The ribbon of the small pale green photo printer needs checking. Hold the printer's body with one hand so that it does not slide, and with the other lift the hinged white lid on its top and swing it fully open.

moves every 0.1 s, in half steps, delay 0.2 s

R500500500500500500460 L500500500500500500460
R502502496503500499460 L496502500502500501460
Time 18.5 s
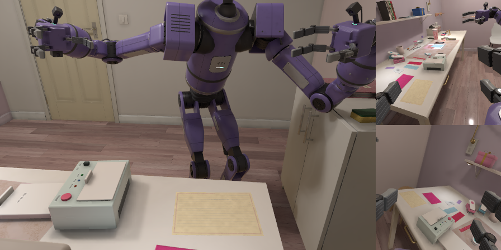C526 R409524440564510424425490435128e406548557 L579528422405518475473488595128e636585488

R506506489505498498460 L487504499506498501460
R510514478511494497500 L472508496515496501500
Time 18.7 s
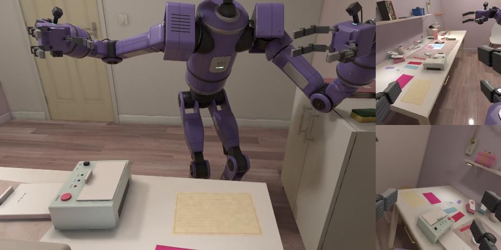C526 R409525440564511424425491435128e405548557 L578528422405518475472487595128e635585488

R513520468519492494460 L457512495523496504500
R516526459526490494460 L445516493528494504460
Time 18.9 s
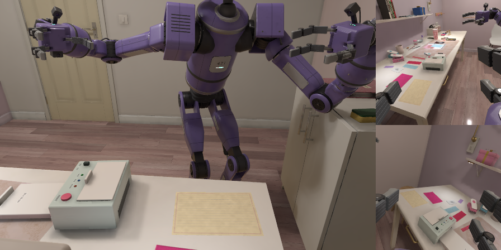C526 R410526438566513426426494433112e404546555 L576529422405519474471483594124e635585488

R522530452528490495460 L439518491530492503460
R523532449530490496460 L435520494532492504460e483506489
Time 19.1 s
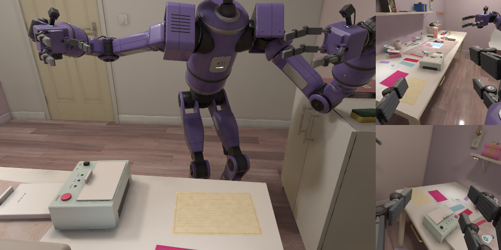C526 R413529432570519431429504429067e401542551 L568531421406521474469470590087e634585487

R523534449532490499462 L433520493535492503460e480506487
R522534448533490502500 L431520492535490503460e480502482
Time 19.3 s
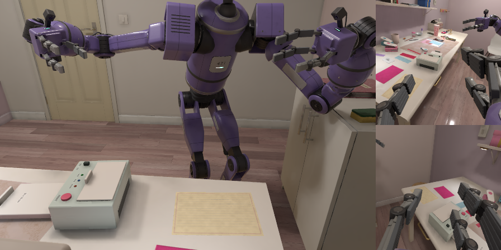C526 R415533427573526437432514428032e398537545 L560533421406523475467458585079e633586486

R522534448532492504500 L431520492533490502460e481500480
R522534448531494506500 L429524493534490500460e479498480
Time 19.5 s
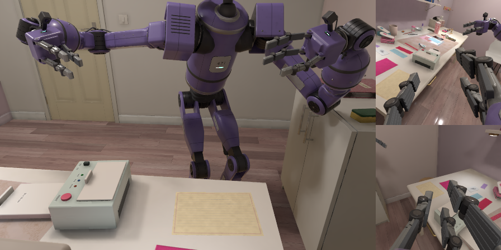C526 R418537421575534443435522427022e396531537 L553536420407526474464447577042e630586484

R522534448530494507500 L429522493534490500468e475496475
R522536448531496510500 L427522492532490499500
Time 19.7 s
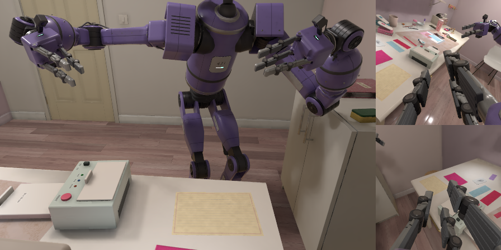C526 R419539417576540448436528428022e394526529 L547538419408528474462440570015e628586482

R522536448530498512500 L425524491532488499500
R521536450528500515500 L425522491533486498500
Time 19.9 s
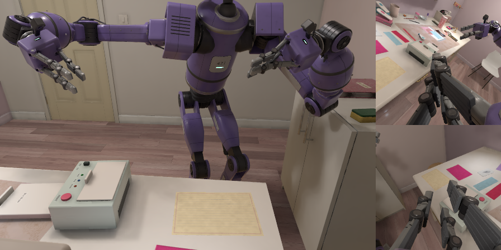C526 R422544409575550457437535431022e394520521 L537541418409532474459430558000e625586479

R520536452526500519500 L424524493533486498500
R520538452527502522500 L422524492531486497500
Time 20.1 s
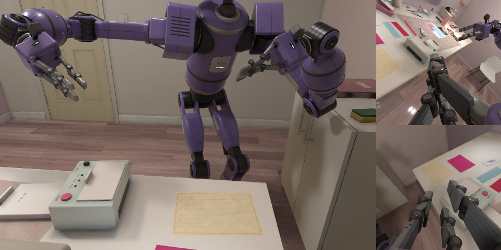C526 R425548404572559463435539435022e394515512 L529543417411536474455424547000e622585475

R520536452524506522500 L422526489531484497500e446494466
R519536453521508523500 L419528490530484496500e440494465
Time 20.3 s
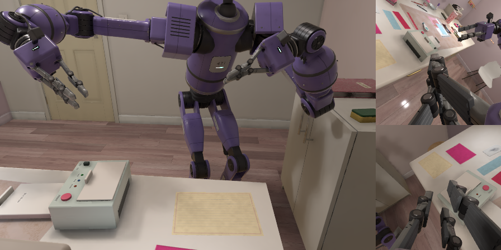C526 R426552400568566468432540438022e396511503 L522545416412539474453420538000e617584471

R517536457521510525500 L416528491531482494500e437492465
R516536459517512527500 L415530488529480493500
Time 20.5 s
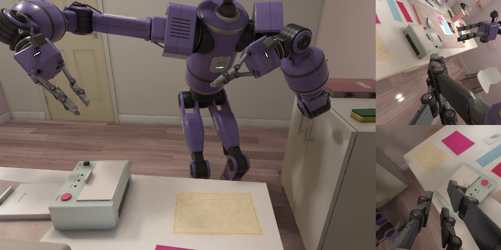C526 R429557394559576473426538445022e398507496 L511549415415545474449417522000e611583468

R515534460512512527500 L413530489526480494500
R514534462511514526500 L413532489526478494500
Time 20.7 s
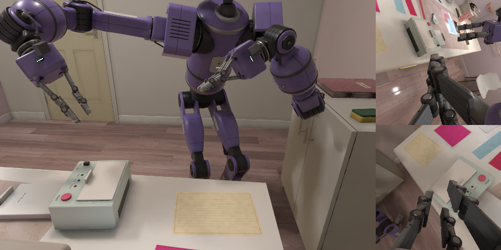C526 R430561389550583476420534451022e400505490 L502552413418550473446416509000e603582464

R513532464510516528500 L409534487524476493500
R511532467507518529500 L407536486523472492500
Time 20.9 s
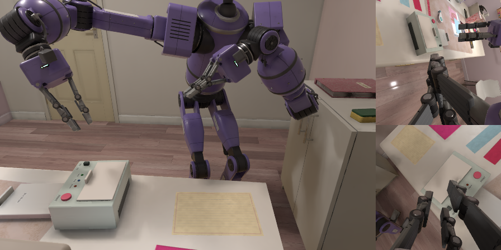C526 R432563386543587477416529455022e403504485 L494555413420554472444417499000e595581461

R512532470505518528500 L405538487520470493500
R511532472502520526500 L403540486516470493500
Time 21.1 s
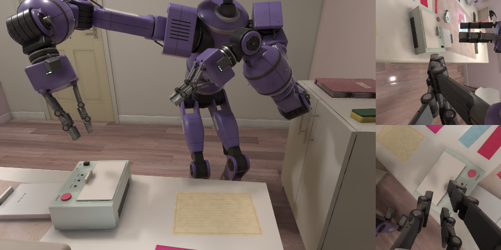C526 R433568382528593477409519463022e405503480 L481560411426560468442420483000e586579459

R508530473500520525500 L404542484513470493500
R506530476497522526500 L406544485508468498500
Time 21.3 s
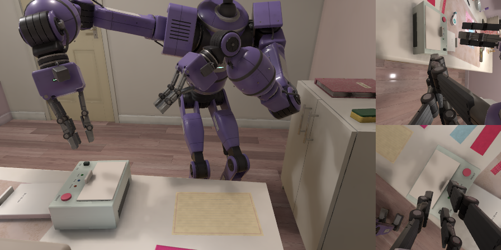C526 R434570379520595476406512468022e407503476 L473563410430563465443422475000e576578458

R507530479497522526500 L407544483503468499500
R506528481495522525500 L411546483499470502500e437480502
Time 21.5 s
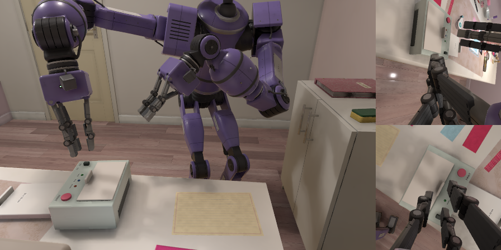C526 R435574376509596475403503476022e409502473 L463568408436565460445424465000e567577458

R505524482493520521500 L416548483495470504500e458464489
R506522485492518518500 L428546481491474509500e471464486
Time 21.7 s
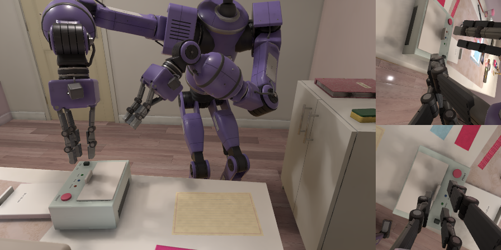C526 R435577374498596473401493484022e411502470 L453573406441565453449424459000e559575459

R504518489493516517500 L440540485490480510500e475472491
R502514492493512512500 L459532487491486509500e481482497
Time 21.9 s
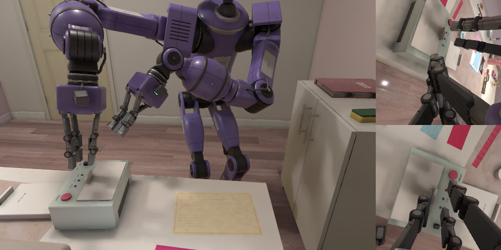C526 R436580372487595470402484493022e413502467 L443579404445561443457421456000e555570458

R502510496496508507500 L474520490492492507500e488492500
L487512495
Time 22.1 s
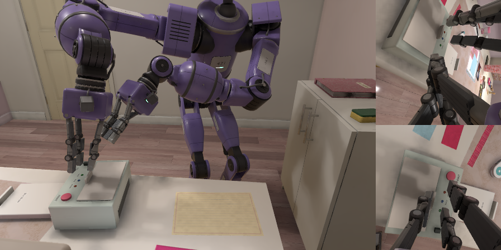C526 R436581371482593469402480497022e414502465 L439582403446557439462418457000e553568457

R500500500 L496504498499500502500
R500500500500500500500
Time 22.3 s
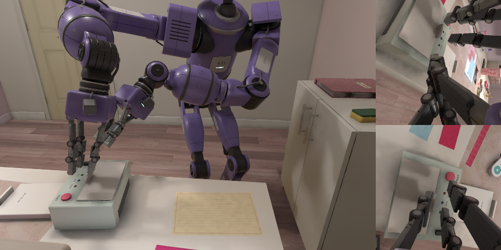C526 R436582371481593469402479498022e414502465 L438583402445556438463417458000e552568457

hold
hold
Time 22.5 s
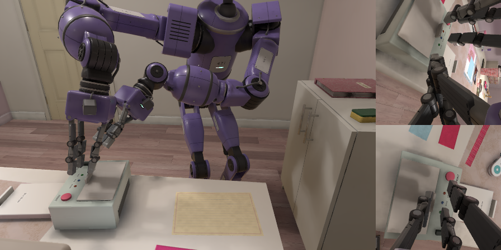C526 R436582371481593469402479499022e414502465 L438583402445556438463417458000e552568457

hold
hold
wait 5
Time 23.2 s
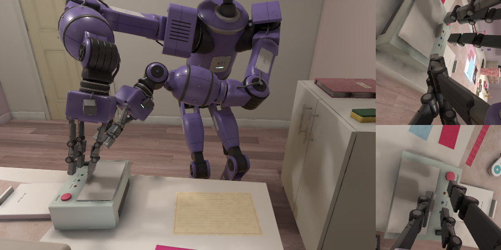C526 R436582371481593469402479498022e414502465 L438583402445556438463417458000e552568457

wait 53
R501504498 L500508500
R503508499 L501516498e505502498
R502514501 L503526499e509500496
R502518501 L504532497e511500497
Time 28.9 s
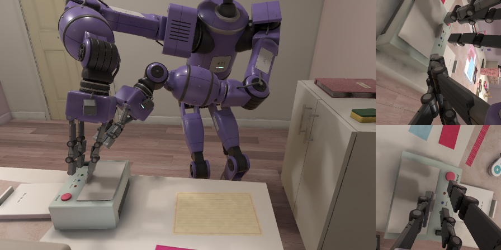C526 R437582371481593469402479499022e415503464 L438585402445556438463417458000e552569457

R503520499 L503534499e508500498
R500520500500502500500 L501532498e509498496
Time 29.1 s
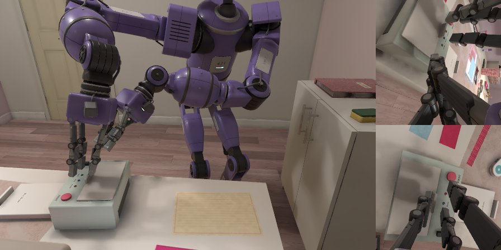C526 R437584371481593469402479499022e415503464 L438587402445556438463417458000e554568457

R500518500 L501528498e507496495
R500514500 L500524500e506496497
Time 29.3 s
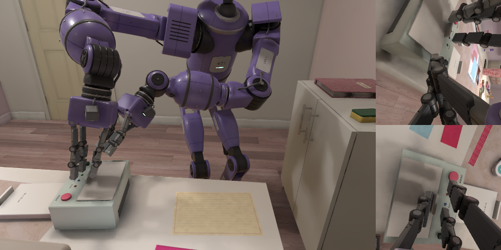C526 R437587371481593469402479499022e415503463 L439592402445556438463417458000e554568457

R500510500 L502520501e504498497
R498508499e505492496 L500522500e503500499
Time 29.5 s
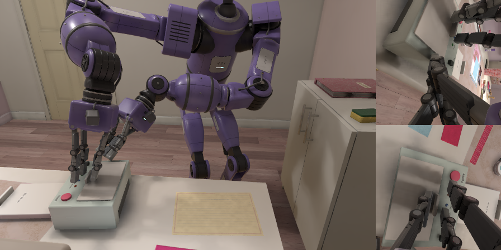C526 R437588371481593469402479499022e416503463 L439593402445555437463417458000e555568456

L500524500
R498506499
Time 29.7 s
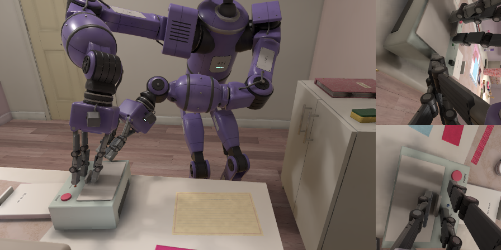C526 R437588371481593469402479499022e416503462 L439593402445554437463416460000e555567456

hold
R498506499502500501478 L500522500
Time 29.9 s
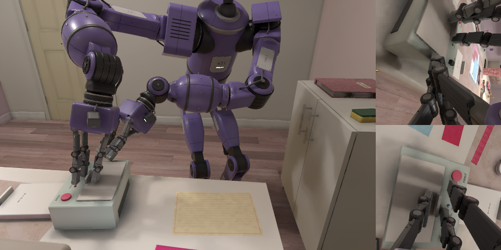C526 R437588371481593469402479499022e416502462 L439593402445554436463416460000e555567456

hold
hold
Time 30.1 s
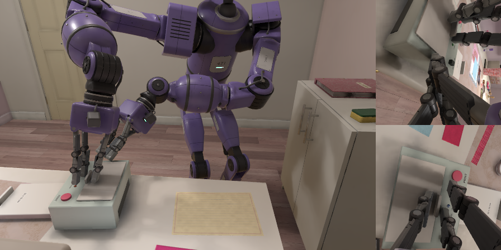C526 R437588371481593469402479499022e416502462 L439593402445554436463416461000e555567456

R498506499500500500500
hold
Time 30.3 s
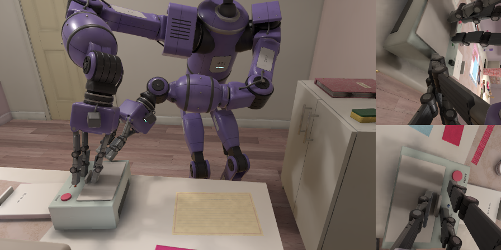C526 R437588371481593469402479499016e416502462 L439593402445554436463416461000e555567456

hold
hold
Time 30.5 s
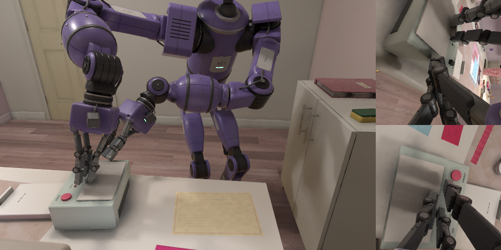C526 R437589371480593469402479499007e416502462 L439593402445554436463416461000e555567456

hold
hold
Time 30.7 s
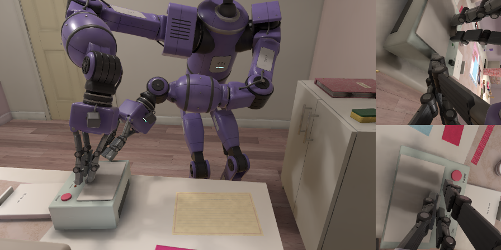C526 R437589371481593469402479498006e416502463 L439593402445554436463416461000e555567456

hold
R501502498
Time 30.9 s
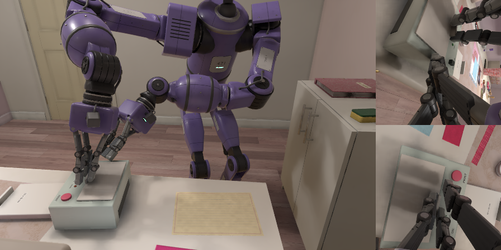C526 R437589371481593469402480498006e416502463 L439593402445554436463416461000e555567456

R501500498
R503494499
R504488497501504503500
R505484498499504506500
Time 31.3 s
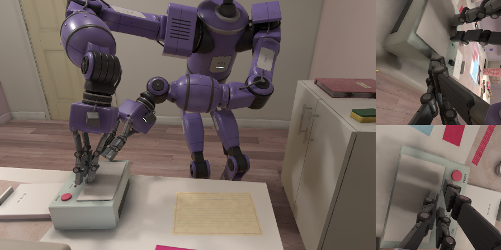C526 R437588371481593469402480498006e416502463 L439593402445554436463416461000e555567456

R505488498500504509500
R508486498499502513500
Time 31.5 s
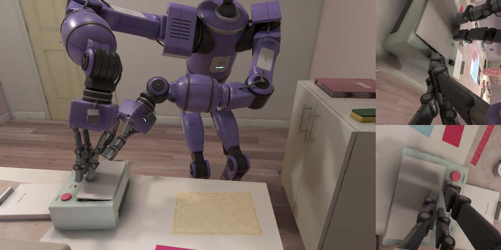C526 R438585371479593469403477498005e416502463 L439593402445554436463416461000e555567456

R511484497498502520500
R514484499497504526500
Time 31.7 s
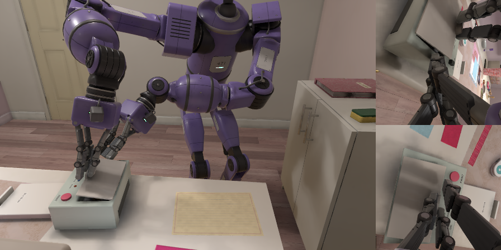C526 R438584371473591469404471497005e417501462 L439593402445554436463416461000e555567456

R517484498498504529500
R520484497499504531500
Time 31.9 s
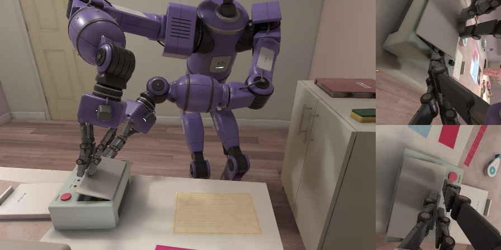C526 R439582372465588469407463498005e420500459 L439593402445554436463416461000e555567456

R520484497499502531500
R520486497497502530500
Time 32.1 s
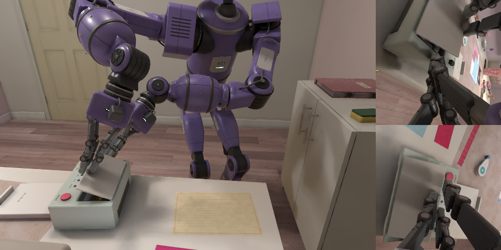C526 R442580372451582469414448498005e424499455 L439593402445554436463416461000e555567456

R522488498497502530500e542500466
R522488498497502530500
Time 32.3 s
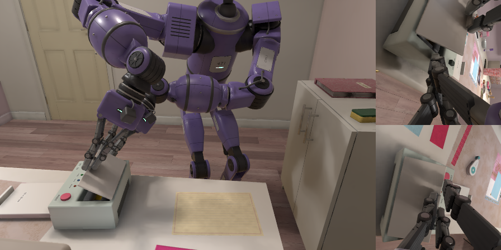C526 R443579372444577469420441498005e429498451 L439593402445554436463416461000e555567456

R523490496496502528500
R524490497497502526500
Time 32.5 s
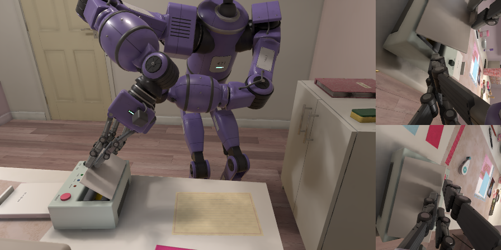C526 R446577372433567469430429498005e434499447 L439593402445554436463416461000e555567456

R524492497497502526500
R524492497496502523500
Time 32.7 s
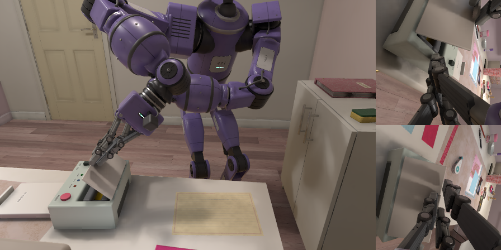C526 R448576372426559469438422498005e440499443 L439593402445554436463416461000e555567456

R526492498496502520500
R526494498495502518500
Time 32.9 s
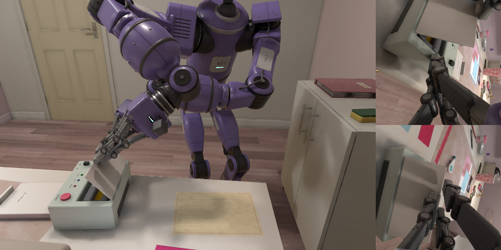C526 R450575372420552469446416497005e445499440 L439593402445554436463416461000e555567456

R529494498495502518500e538514480
R530496496495500513500e520530484
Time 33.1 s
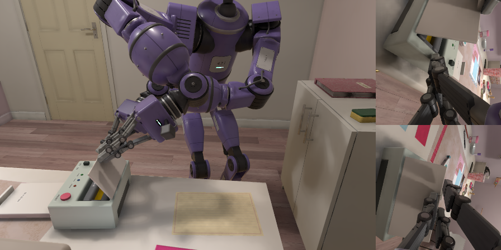C526 R452575372416545469454411497005e451500437 L439593402445554436463416461000e555567456

R527496497495500509500e499544490
R520498497494502503500e492542493
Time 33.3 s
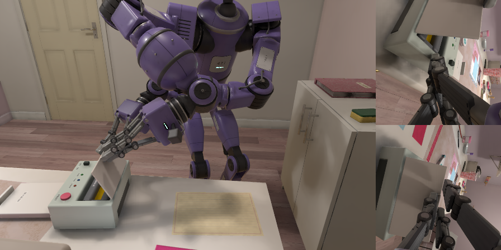C526 R454575372414540469459409497005e453503435 L439593402445554436463416461000e555567456

R515498497493502501540e493532496 Le498506504
R511498497495502497540e493516501
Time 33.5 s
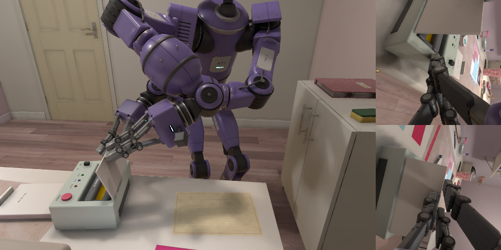C526 R456575372413537468462407497006e453508435 L439593402445554436463416461000e555567456

R509498496494504494540
R508498498494504494540
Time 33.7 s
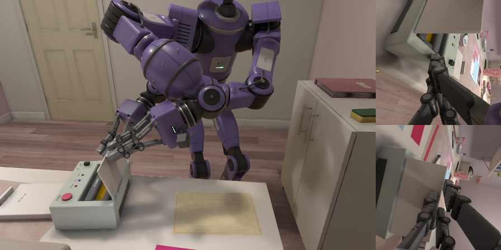C526 R456575372412536468463407496006e452510435 L439593402445554436463416460000e555567456

R505498498496502495540
R497502496497502496533
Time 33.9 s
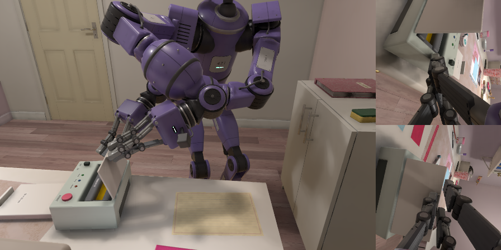C526 R458574372412536468462407498020e452510434 L439593402445554436463416460000e555567456

hold
hold
